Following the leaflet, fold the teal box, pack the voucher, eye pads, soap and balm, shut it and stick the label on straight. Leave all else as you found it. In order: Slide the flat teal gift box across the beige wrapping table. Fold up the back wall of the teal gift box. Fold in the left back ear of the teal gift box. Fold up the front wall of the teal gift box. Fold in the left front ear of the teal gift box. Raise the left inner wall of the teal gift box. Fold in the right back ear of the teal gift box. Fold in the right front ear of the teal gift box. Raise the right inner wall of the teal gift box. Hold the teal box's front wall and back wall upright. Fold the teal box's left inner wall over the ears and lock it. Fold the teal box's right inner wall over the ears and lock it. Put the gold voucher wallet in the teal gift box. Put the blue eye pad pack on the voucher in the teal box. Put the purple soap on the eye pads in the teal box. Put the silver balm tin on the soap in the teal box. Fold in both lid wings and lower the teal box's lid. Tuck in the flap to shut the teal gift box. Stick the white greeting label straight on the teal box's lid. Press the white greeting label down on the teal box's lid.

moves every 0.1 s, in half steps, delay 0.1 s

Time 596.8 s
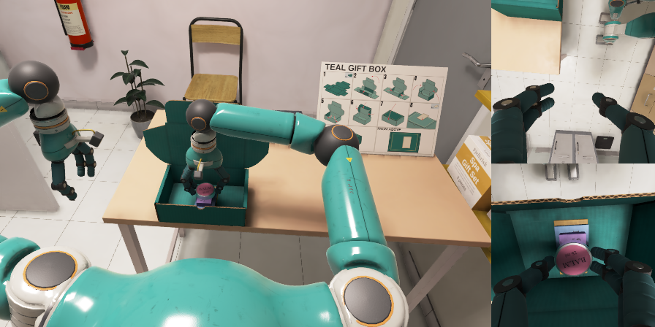C541 R481648393498600500400498504050t500466646i512533647m488532647e556595376 L417618367500600500500500400054t500536646i512465647m488465647e361587325

R500498500t500496500i500505500m500505500
Rt500493500i500506500m500508500
Ri500505500
hold
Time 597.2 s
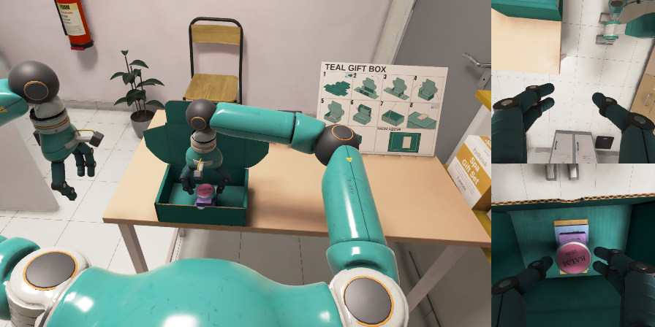C541 R481648393498600500400498504063t500460646i512539647m488539647e556595376 L417618367500600500499500400054t500536646i512465647m488465647e361587325

R500496500
R500482500
R500464500
R500444500e496464492
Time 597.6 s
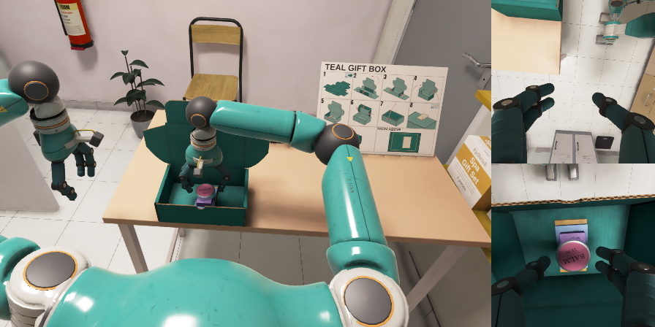C541 R481644393498600500400498504065t500458646i512540647m488540647e555593376 L417618367500600500499500400054t500536646i512465647m488465647e361587325

R500430500
R498424500
R498426500
R500430500
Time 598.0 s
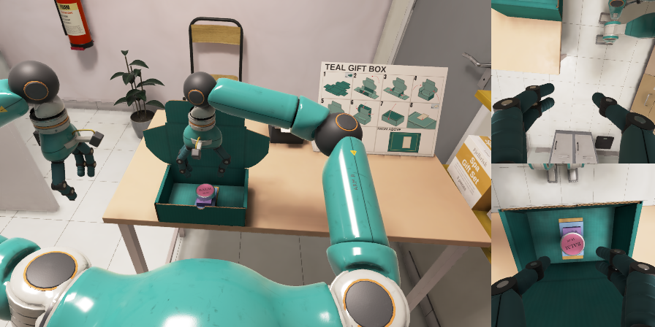C541 R481629393498600500400498504065t500458646i512540647m488540647e553585373 L417618367500600500500500400054t500536646i512465647m488465647e361587326

R500438498
R500464498
R500488500
hold
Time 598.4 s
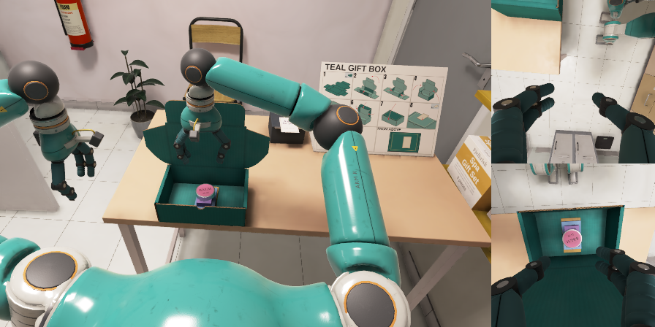C541 R481620393498600500400498503065t500458646i512540647m488540647e552581372 L417618367500600500499500400054t500536646i512465647m488465647e361587326

hold
hold
B499503500
B499507500
B498512500
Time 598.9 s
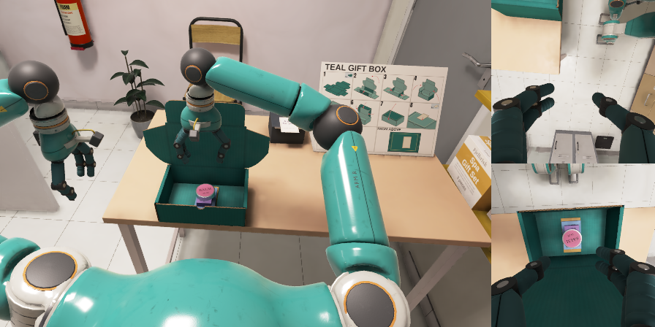C541 R480620393498600500400498504065t500458646i512540647m488540647e551581372 L416618367500600500499500400054t500536646i512465647m488465647e360588325

B497517501
B496521501
B495525501
B495529501
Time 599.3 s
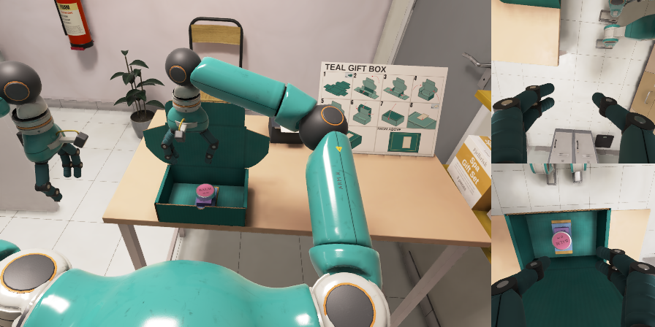C541 R471620392498600500400498503065t500458646i512540647m488540647e542581371 L407618366500600500500500400054t500536646i512465647m488465647e351588324

B494532501
B494534501
B494536501
B494537502
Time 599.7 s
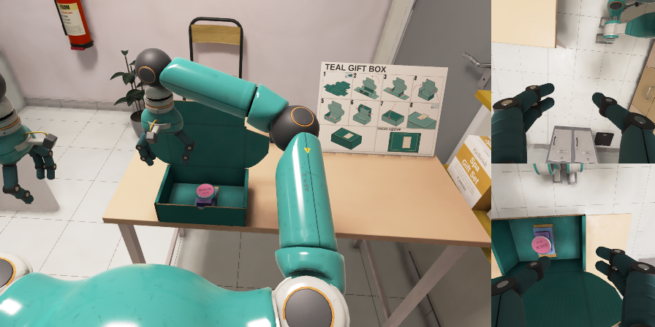C541 R456620390498600500400498503065t500458646i512540647m488540647e526581369 L392618364500600500500500400054t500536646i512465647m488465647e336587322

B493537502
B493537501
B493536501
B494534501
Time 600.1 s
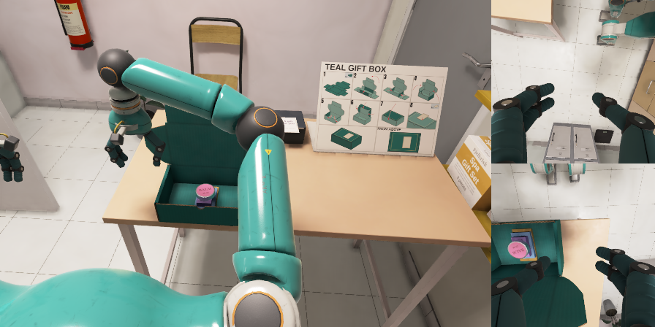C541 R439620387498600500400498503065t500458646i512540647m488540647e510581367 L375618361500600500500500400054t500536646i512465647m488465647e320587319

B494532501
B495529501
B495526501
B496522501
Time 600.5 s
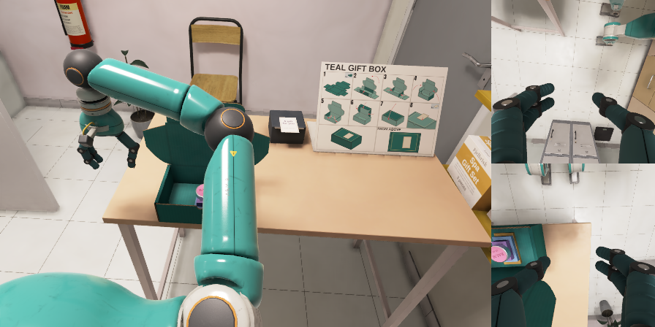C541 R425620386498600500400498502065t500458646i512540647m488540647e496581366 L361618359500600500501500400054t500536646i512465647m488465647e306587316

B497518501
B498513501
B499508500
hold
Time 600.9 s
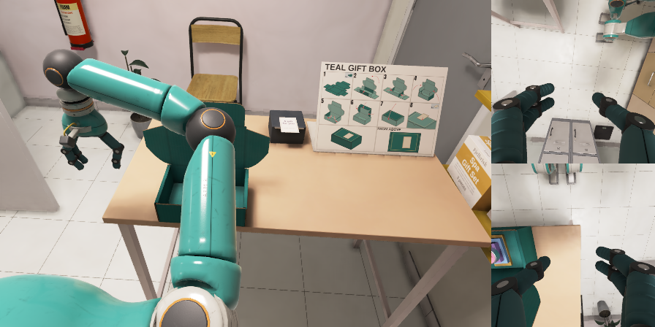C541 R419620385498600500400498502065t500458646i512540647m488540647e490581365 L355618358500600500501500400054t500536646i512465647m488465647e300587315

hold
hold
hold
hold
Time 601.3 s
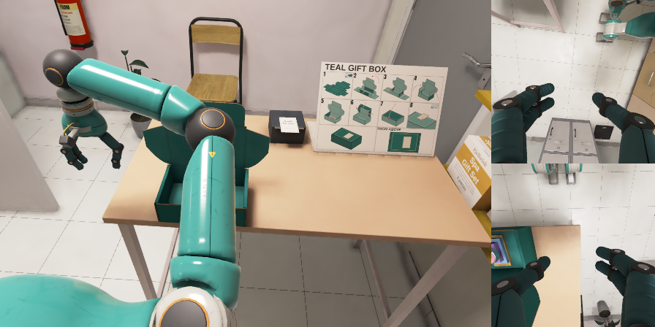C541 R419620385498600500400498502065t500458646i512540647m488540647e490581365 L355618358500600500501500400054t500536646i512465647m488465647e300587315

R516498499502518502500t500503500i500497500m500497500 L508502502504484494500t500496500i500503500m500504500
R536498498504540502500t500512500i500488500m500488500 L522506507510470490500t500495500i500505500m500505500
R566498497504556504500t500512500 L551510518513468485500t500495500i500505500m500506500
R590498496504568506500t500511500i500488500m500488500 L579516529513474481500t500495500i500505500m500506500
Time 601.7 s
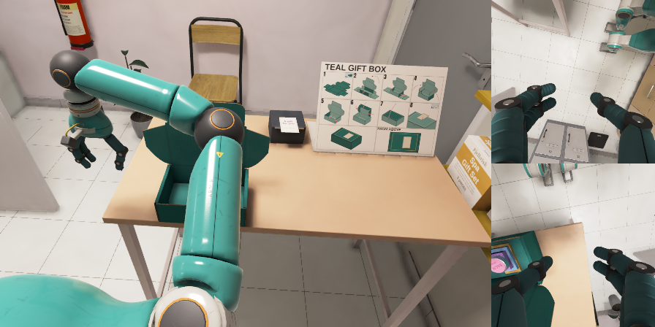C541 R427620385497600503404496527048t500467646i512532647m488532647e499580364 L361619360507600506518505402046t500532646i512469647m488469647e300588315

R608498497504574508500t500509498i500493499m500493499e615492473 L597518534513480481500t500497499i500502499m500503499
R614500495504574508500t500503500i500497500m500497500e618492461 L601516534511486482500t500488497i500509498m500509498
R614500495504574510500t500509498i500493498m500493498e616500453 L601512532509490482500t500497499i500502499m500503499
R614500497501574512500t500516495i500487496m500487496e610506445 L601508532509488484500t500491498i500507499m500507499e546512588
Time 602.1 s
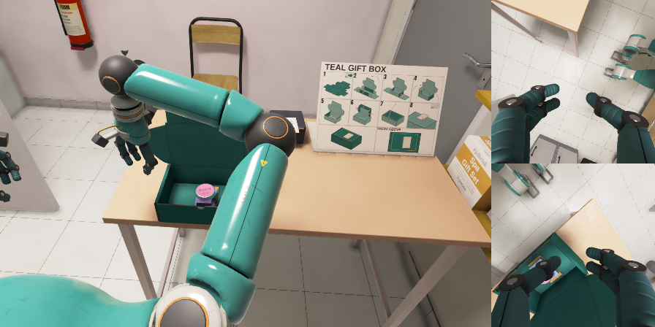C541 R451620384494599509433489574034t500475645i512525646m488525646e524580357 L382622368519597515530509405031t500524644i512475645m488476646e306591332

R614500497499574514500t500498500i500500501m500501500e605506436 L603500532509482486500t500504501i500498501m500497501e558504589
R614500497499574514500t500493502i500505502e599508430 L603494528505478488500m500497501e570500585
R614500497499572514500i500507502m500507502e589512424 L603488526502472490500t500505502i500497501e580494586
R614498497497572516500e584512418 L603484526500466490500e591488576
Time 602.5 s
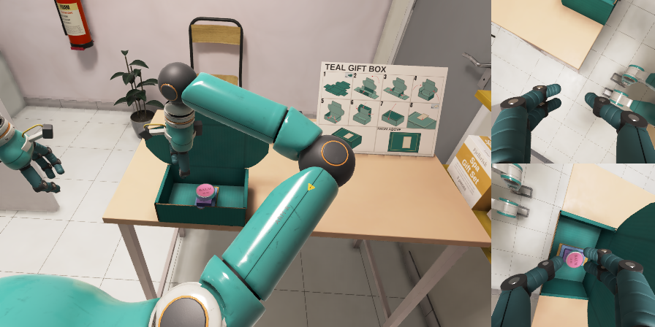C541 R475619384489598514483484597033t500475645i512524647m488525646e546581341 L405621374524594522546509412036t500527645i512474646m488474646e321591351

R614500495497572518500e574512411 L603482528498462492500e599480568
R614500495497572518500 L603484528496462494500e604476559
R614500493497572518500 L599490530492466498500
R614500493497572518500 L591496534492468498500
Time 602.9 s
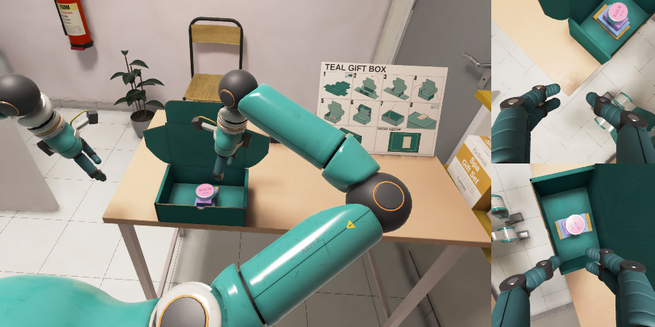C541 R500619383485597519538488592035t500474645i512525646m488525646e561585321 L427618380521595525568504427037t500527646i512474646m488474647e344587365

R610502493497572518500 L571502529494472498500
R598502492497568518500 L549506520496476498500
R570500493497554514500 L524504511498486498500
R542500498498540510500
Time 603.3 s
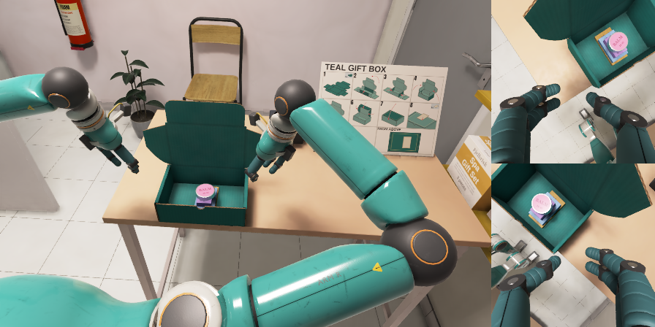C541 R521619381483595525578498562035t500474645i512525646m488525646e567587305 L439619385518595525580501440037t500527646i512474646m488474647e357586369

R518500501498522506500 L500500500500500498500
R506500500500508502500 L500500500
hold
hold
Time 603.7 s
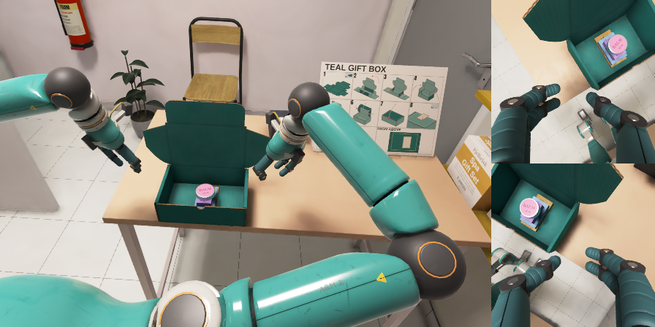C541 R524619381483595526584500554035t500474645i512525646m488525646e568588303 L439619385518595525580500440037t500527646i512474646m488474647e356586369

hold
hold
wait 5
R500498500e502502502
R500498500500500498500e502502504
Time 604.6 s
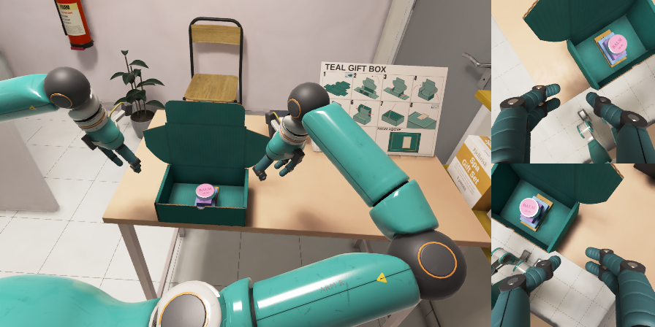C541 R524619382483595526584500554035t500474645i512525646m488525646e568588303 L439619385518595525580500440037t500527646i512474646m488474647e356586369

Re502502506
R498500500e502504506
Re502508506
Re502510508
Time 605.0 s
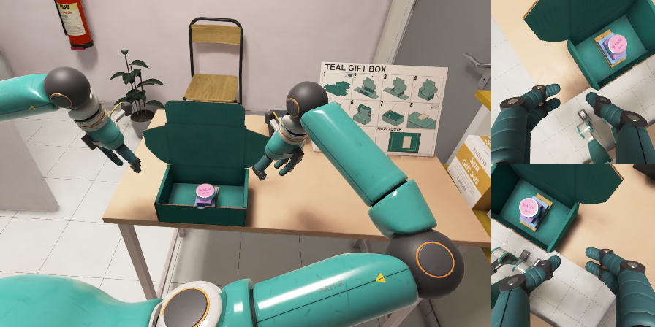C541 R523619381484595526584500554035t500474645i512525646m488525646e568589304 L439619385518595525580500440037t500527646i512474646m488474647e356586369

Re503518512
R500500502
Re503526516
hold
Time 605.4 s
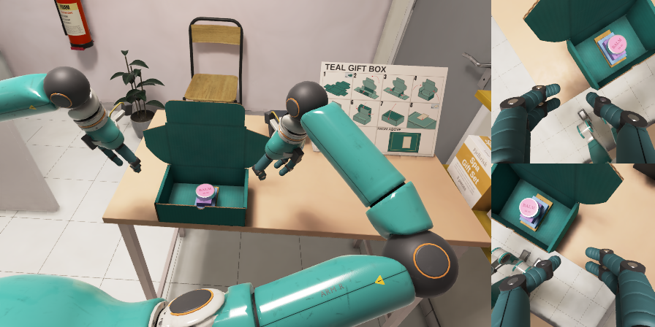C541 R524619382483595526584500554035t500474645i512525646m488525646e568593307 L439619385519595525580500440037t500527646i512474646m488474647e356586369

R500500500
hold
hold
R500498502500496500500 L498498502500502500500
